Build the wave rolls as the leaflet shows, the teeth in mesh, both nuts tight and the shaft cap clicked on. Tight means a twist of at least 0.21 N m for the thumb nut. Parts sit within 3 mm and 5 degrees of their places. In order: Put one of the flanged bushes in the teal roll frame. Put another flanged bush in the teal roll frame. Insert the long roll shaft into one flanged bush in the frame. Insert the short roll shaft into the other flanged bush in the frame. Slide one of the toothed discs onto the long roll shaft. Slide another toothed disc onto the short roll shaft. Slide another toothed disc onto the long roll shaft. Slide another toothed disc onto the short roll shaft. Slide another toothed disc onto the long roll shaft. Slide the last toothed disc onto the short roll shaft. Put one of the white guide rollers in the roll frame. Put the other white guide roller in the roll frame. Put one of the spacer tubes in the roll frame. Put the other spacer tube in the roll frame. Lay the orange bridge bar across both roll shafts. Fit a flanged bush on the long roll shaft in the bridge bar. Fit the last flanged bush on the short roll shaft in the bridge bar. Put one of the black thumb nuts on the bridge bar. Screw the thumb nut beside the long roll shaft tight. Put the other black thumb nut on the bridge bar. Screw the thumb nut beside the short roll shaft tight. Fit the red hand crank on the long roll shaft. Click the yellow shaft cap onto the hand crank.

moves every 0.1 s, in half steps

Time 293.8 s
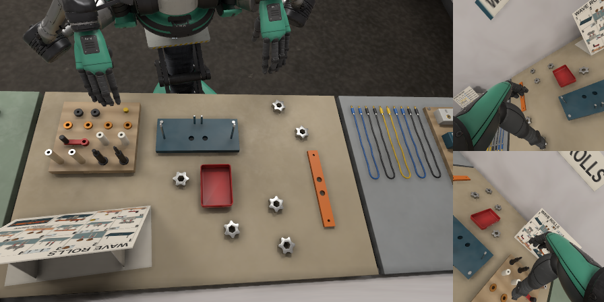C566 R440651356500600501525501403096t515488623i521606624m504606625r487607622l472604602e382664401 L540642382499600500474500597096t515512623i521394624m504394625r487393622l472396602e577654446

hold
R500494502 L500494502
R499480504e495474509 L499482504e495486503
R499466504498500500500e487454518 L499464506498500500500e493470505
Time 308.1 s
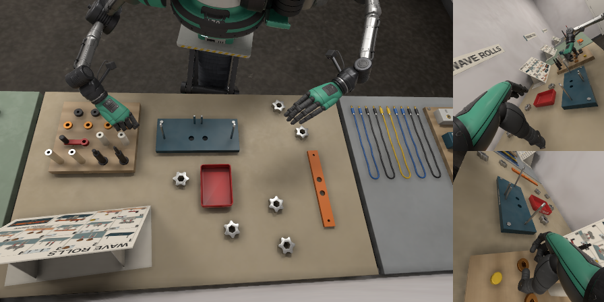C566 R431722365504600497582495443023t516521606i517573607m506544575r490540567l479539560e404688459 L578680358458587473573550547096t515512623i521394624m504394625r487393622l472396602e634635460

R494508501
R494508501
R494508501
R494508501
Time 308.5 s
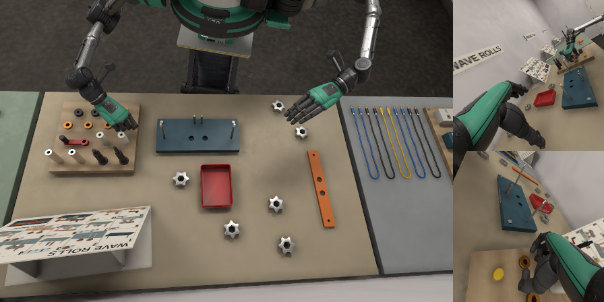C566 R430724366504600497582495443023t516521606i517573607m506544575r490540567l479539560e404688460 L578680358458587473573550547096t515512623i521394624m504394625r487393622l472396602e634635460

R496510501
R498510500
R500510500
R500510500
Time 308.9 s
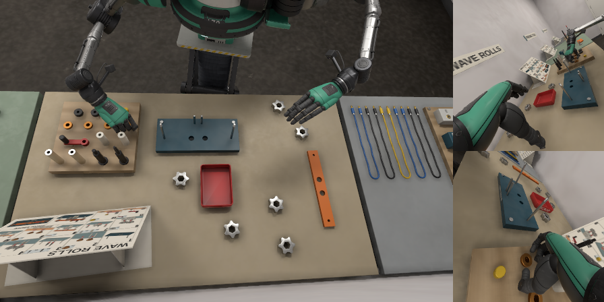C566 R430726366504600497582495443023t516521606i517573607m506544575r490540567l479539560e405688460 L578680358458587473573550547096t515512623i521394624m504394625r487393622l472396602e634635460

R500512500
R500512500
R500510500
R500508500
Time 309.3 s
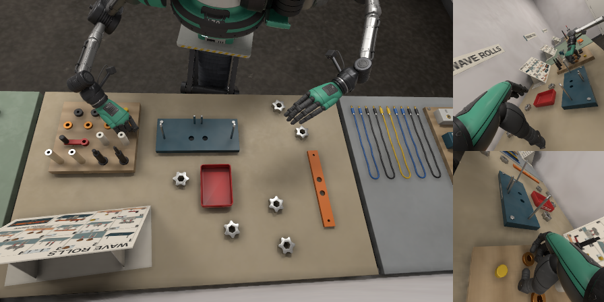C566 R429728366504600497582495443023t517521606i517573607m506544575r490540567l479539560e405689460 L578680358458587473573550547096t515512623i521394624m504394625r487393622l472396602e634635460

R500500500
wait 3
Rt500499501
hold
Rt500503500i500497500
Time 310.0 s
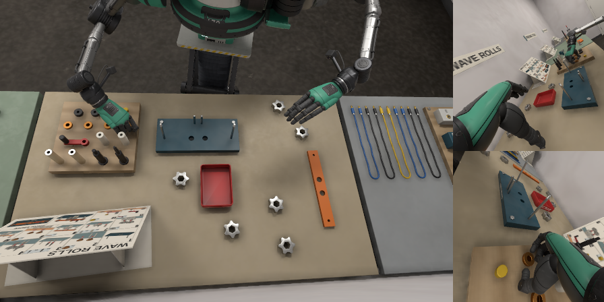C566 R430728366504600497582495443023t517520606i517573607m506544575r490540567l479539560e405689460 L578680358458586473573550547096t515512623i521394624m504394625r487393622l472396602e634635460

R500500498t500505500i500495500
hold
Ri501495500
Rt501502500i500500501
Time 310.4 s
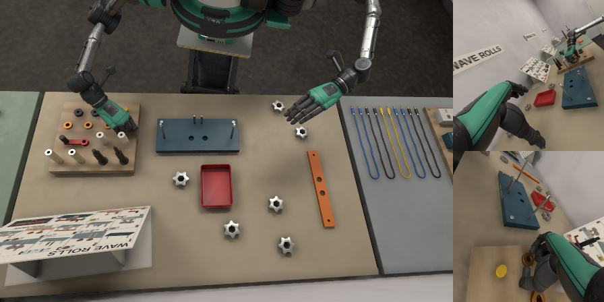C566 R430728365504600498582495443016t517525606i517568608m506544575r490540567l479539560e405689460 L578680358458587473573550547096t515512623i521394624m504394625r487393622l472396602e634635460

R500500500i500501500
Rt501502500
R500502500t500500499i500496499m500500499r500500499
Rt500502499i501493498m500500497r500500497l500500498
Rt500502499l501500497
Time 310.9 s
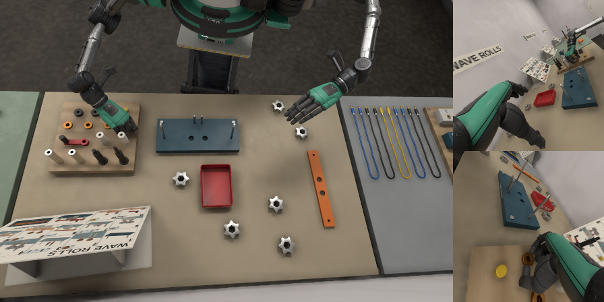C566 R430728365504600497582495443015t517526606i517568608m506544574r490540566l478539559e405689460 L578680358458587473573550547096t515512623i521394624m504394625r487393622l472396602e634635460

Rt500504499i501494498m500500497r500500497
Rt500505499i501494498m500500497r500500497l501501497
Rt500504499i500496499m500500497r500500497
R500496500t501505498i501495498m500500497r500500497l500500498
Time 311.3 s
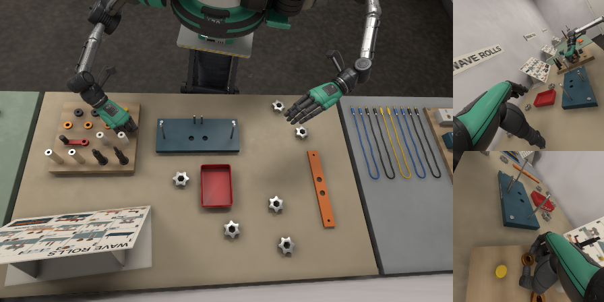C566 R430728365504600498582495443014t517527606i517567608m506544569r490540561l479540555e405689460 L578680358458587473573550547096t515512623i521394624m504394625r487393622l472396602e634635460

R500480500t501506498i501493497m500500497r500500497l500500498
R500460500t501504499i501494498m500500497l500500498
R502436501t500503499i501495499m500500497r500501497l500501498
R510422500m500500497l500501498
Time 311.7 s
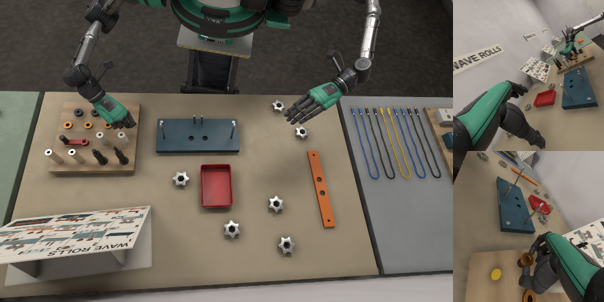C566 R430718365504600497582495443013t518527606i517566608m506544565r490540558l479541553e403687459 L578680358458587473573550547096t515512623i521394624m504394625r487393622l472396602e634635460

R528412495
R550416494t500505498i501494498m500501498r499501499l500501499
R574432492t500506498l500501499
R590450488r500501499
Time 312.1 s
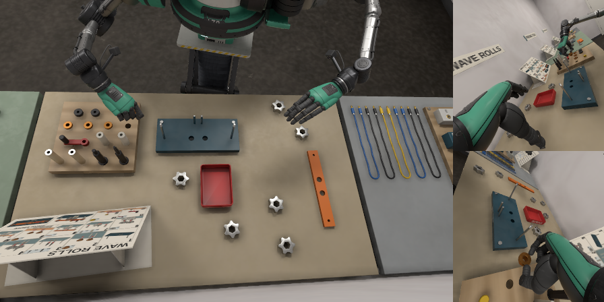C566 R442703364504600497582495443013t517528606i518565608m506545563r490541557l478542551e401685453 L578680358458587473573550547096t515512623i521394624m504394625r487393622l472396602e634635460

R600468486i501494498r500501499
R603480485t501507497i501493497r500502499e524520445
R606494486t501508497i501492496e534526446
R606502486t501509496i502490495e541528447
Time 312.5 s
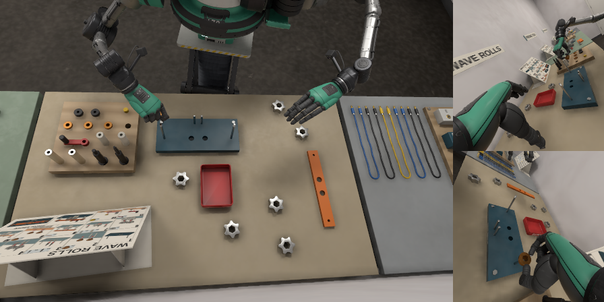C566 R463700361504600498582495443012t518528606i517565608m506545563r490543556l478542551e405688441 L578680358458587473573550547096t515512623i521394624m504394625r487393622l472396602e634635460

R604512487t501510496i502489495e545528450
R603520485498502499500t501511495i502488494
R601530485
R598538486
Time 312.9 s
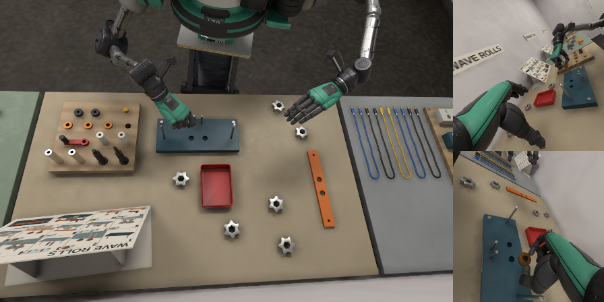C566 R485705358504600497582495443012t518528607i517565608m506545563r490543556l478542551e415694431 L578680358458587473573550547096t515512623i521394624m504394625r487393622l472396602e634635460

R592548488
R583556488
R564562491
R544562493
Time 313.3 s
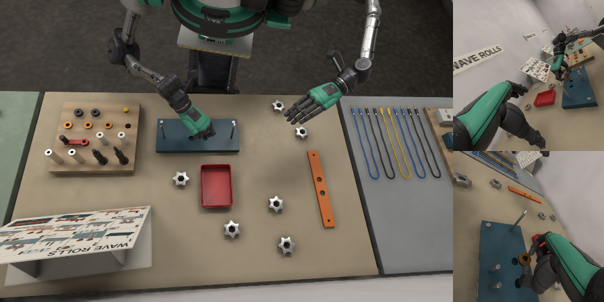C566 R500716356504600497582495443012t518528607i517565608m506545563r490543556l478542551e425698427 L578680358458587473573550547096t515512623i521394624m504394625r487393622l472396602e634635460

R524554496
R510540500
R502520500
hold
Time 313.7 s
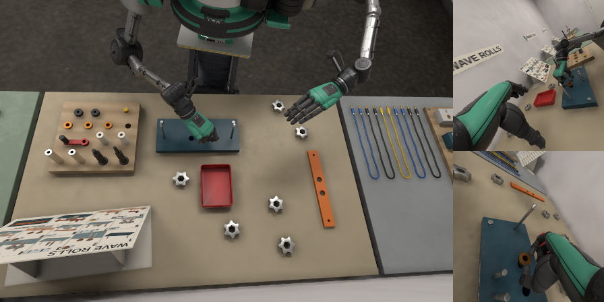C566 R502723355505600497582494443012t518528607i517565608m506545563r490543556l478542551e427700429 L578680358458587473573550547096t515512623i521394624m504394625r487393622l472396602e634635460

hold
hold
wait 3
R496500499508500492500
R493500498515500484500
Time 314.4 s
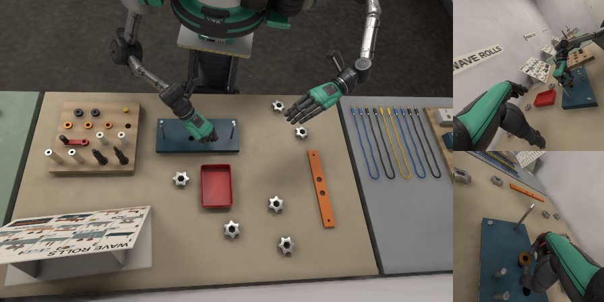C566 R502723355508600500582493442012t518528607i517565608m506545563r490543556l478542551e427700429 L578680358458586473573550547096t515512623i521394624m504394625r487393622l472396602e634635460

R491502496519500483500
R493502496517500486500
R495500497510500489500
hold
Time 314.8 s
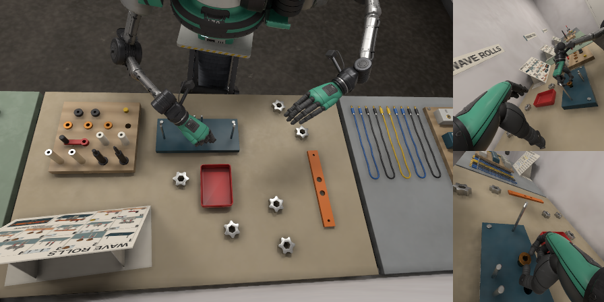C566 R501724355518598510581491442012t518528607i517565608m506545563r490543556l478542551e427699429 L578680358458587473573550547096t515512623i521394624m504394625r487393622l472396602e634635460

R500498500500500500500
hold
hold
R500500500
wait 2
R500502500
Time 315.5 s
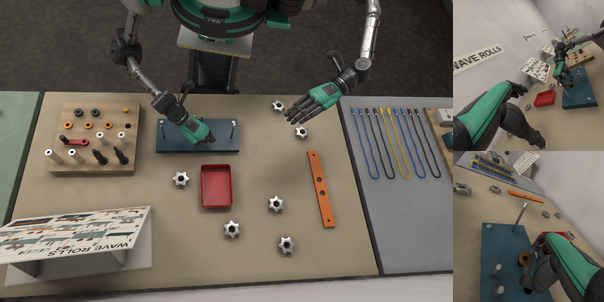C566 R501723355517598509581491442012t518528607i517565608m506545563r490543556l478542551e427699429 L578680358458587473573550547096t515512623i521394624m504394625r487393622l472396602e634635460

R500506500
R500508500
R500508500
R500508500
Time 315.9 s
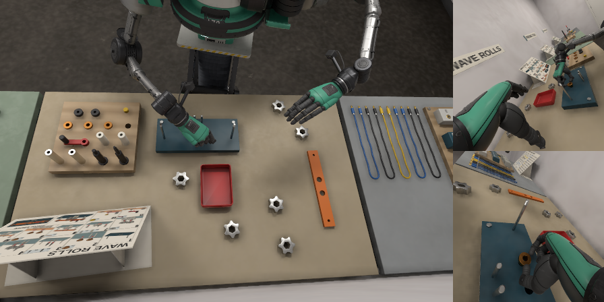C566 R501725355517598509581491442012t518528607i517565608m506545563r490543556l478542551e427700429 L578680358458587473573550547096t515512623i521394624m504394625r487393622l472396602e634635460

R500506500
R500506500
R500508500
R500510500
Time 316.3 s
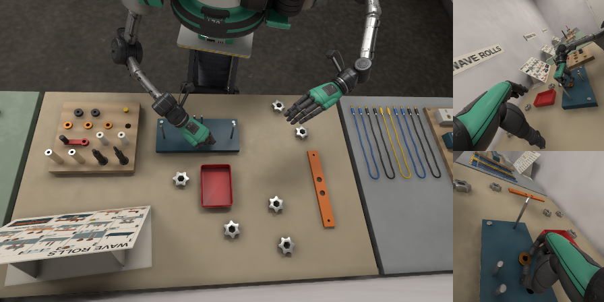C566 R501727355517598510581492442012t518528607i517565608m506545563r490543556l478542551e427700430 L578680358458587473573550547096t515512623i521394624m504394625r487393622l472396602e634635460

R500510500
R500508500
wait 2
Rt500506498i501494497
R500502500t500500501i500499500
Rt500499500i500501500
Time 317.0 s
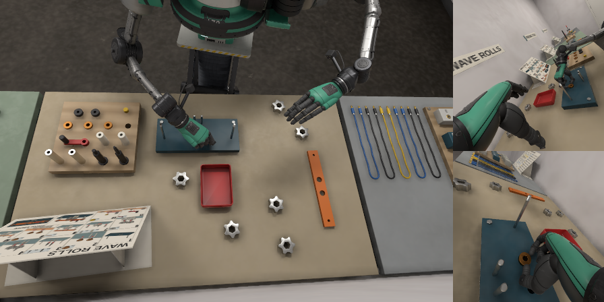C566 R501728355517598509581491442013t518528607i517565608m506545563r490543556l478542551e427700430 L578680358458587473573550547096t515512623i521394624m504394625r487393622l472396602e634635460

Rt500498500i500502500
R500500500t500497500i500503500
Rt500496500i500504500m500500501
Rt499495500i499506500m500499505r500499502l500499501
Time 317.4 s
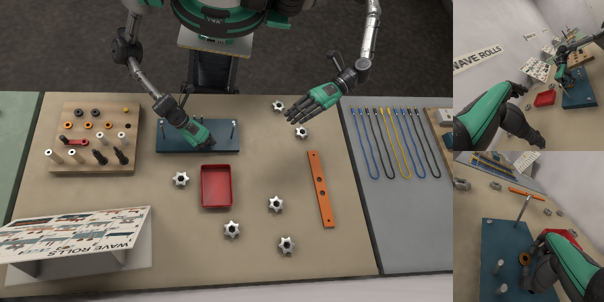C566 R501728355517598510581492442017t518525607i517568608m506545563r490543556l478542551e427700430 L578680358458587473573550547096t515512623i521394624m504394625r487393622l472396602e634635460

Rm500500506r500498506l501498505
Rm500500506r500498504l500498504
R498496500m500500506r500498506l501498506
R498478500m500499505r500499505
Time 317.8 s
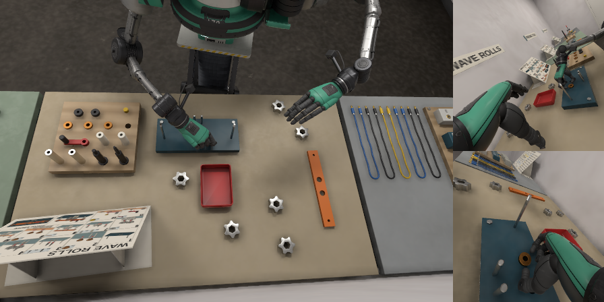C566 R501728355517598509581492442023t517521607i516573608m506544571r490541561l478540556e427700430 L578680358458587473573550547096t515512623i521394624m504394625r487393622l472396602e634635460

R496456501l501499504
R488432501e496492484
R474418502m500500501r500500501l500500501
R451414504499500502500r500500501
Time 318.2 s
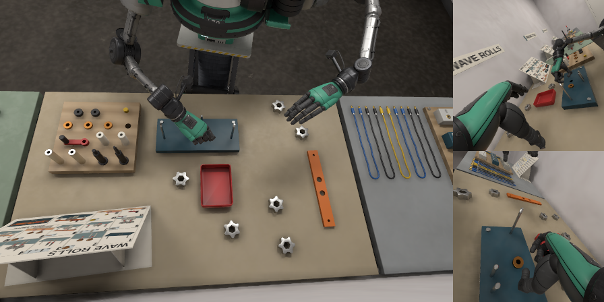C566 R499715355517598509581491442022t517521607i516573608m506543574r490540565l479539559e426698427 L578680358458586473573550547096t515512623i521394624m504394625r487393622l472396602e634635460

R427422505
R409436508499500502500
R399450508499498502500
R391464508499498502500
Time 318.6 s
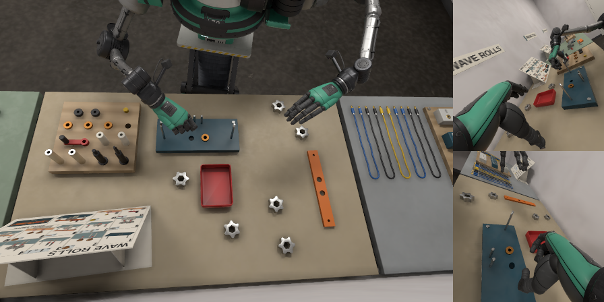C566 R481702356515599507581492442023t517521607i516573608m506544574r490540566l479539560e415693429 L578680358458586473573550547096t515512623i521394624m504394625r487393622l472396602e634635460

R388474507497500505500e451476535
R386484507e456478540
R385490508499500504500e459476541
R383496508499498504500e463474542
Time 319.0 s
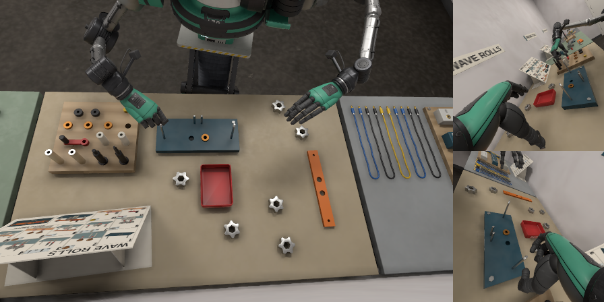C566 R458697358513599505581492442023t517521607i516573608m506544574r490540566l479539560e405688437 L578680358458586473573550547096t515512623i521394624m504394625r487393622l472396602e634636460

R385500508497498505500
R385506508497500503500
R385510508497500503500
R386514507497500505500
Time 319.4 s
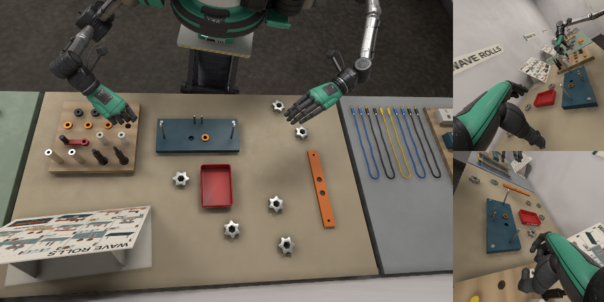C566 R434698359511599502582492443023t517521607i516573608m506544574r490540566l479539560e400683446 L578680358458586473573550547096t515512623i521394624m504394625r487393622l472396602e634635460

R388516507
R388522507497500505500
R388526507497500505500
R389530509497500505500
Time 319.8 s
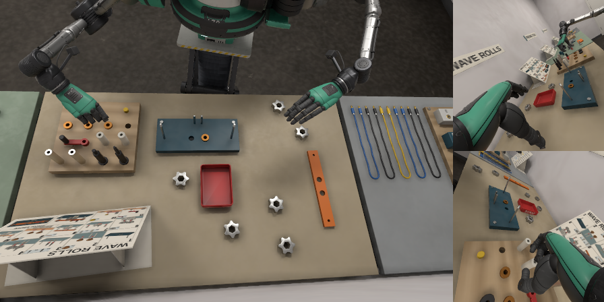C566 R410702361508600500582493443023t517521607i516573608m506544574r490540566l479539560e397680450 L578680358458586473573550547096t515512623i521394624m504394625r487393622l472396602e634635460

R391534508497500505500
R395542507497500505500
R401548506497500505500
R417554504
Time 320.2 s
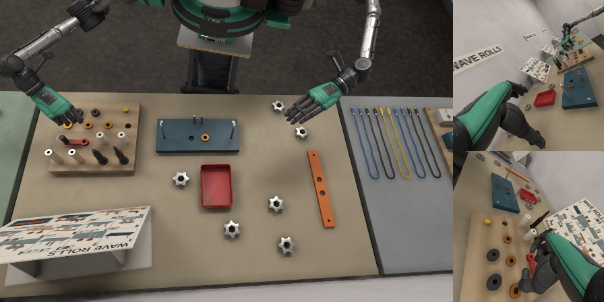C566 R388711362506600498582494443023t517521607i516573608m506544574r490540566l479539560e395678449 L578680358458586473573550547096t515512623i521394624m504394625r487393622l472396602e634635460

R435556504499500504500
R461550501
R482540500
R494522499
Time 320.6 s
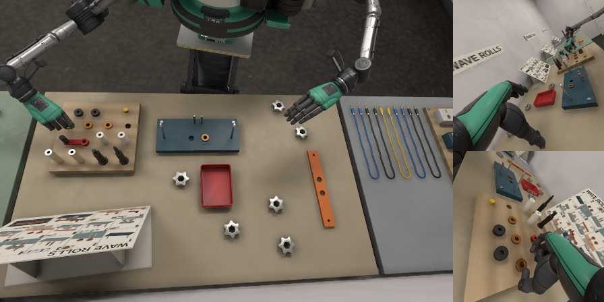C566 R378721363505600497582495443023t517521607i516573608m506544574r490540566l479539560e395678446 L578680358458587473573550547096t515512623i521394624m504394625r487393622l472396602e634635460

hold
hold
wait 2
R500502500t500499500
R498506500
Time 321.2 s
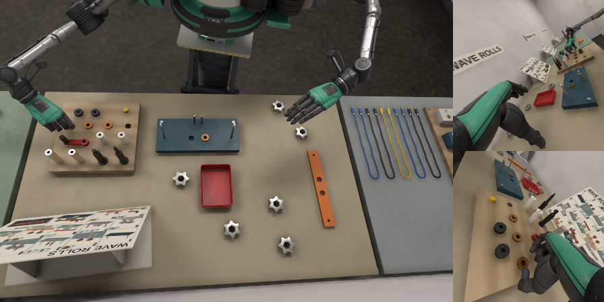C566 R378722363504600497582495443023t517521607i516573608m506544574r490540566l479539560e395678446 L578680358458587473573550547096t515512623i521394624m504394625r487393622l472396602e634635460

R498510500
R498510500
R498512500
R498512500i500500499
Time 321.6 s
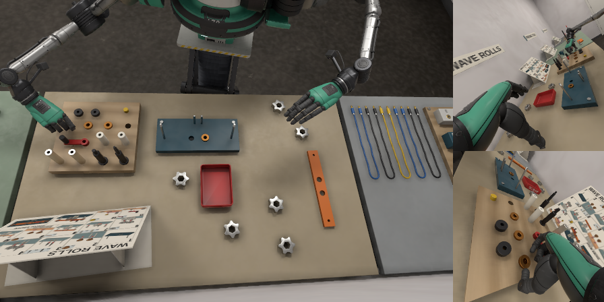C566 R378725363504600497582495443023t517520607i516573608m506544574r490540566l479539560e396678445 L578680358458587473573550547096t515512623i521394624m504394625r487393622l472396602e634635460

R498512500
R500510500
R500510500
R500510500
